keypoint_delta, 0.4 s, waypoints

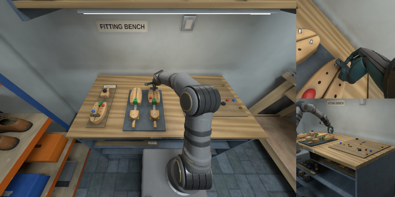R 43 547 572, -5 100 -1, -3 1 100, 7, tips 14 25 91, 15 51 92, 5 37 53. Base. Head 0 49. Camera 623, 0 76 65, 100 0 0

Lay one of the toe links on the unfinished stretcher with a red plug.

R505510501489500505490500491t500506497i501494497m500500500
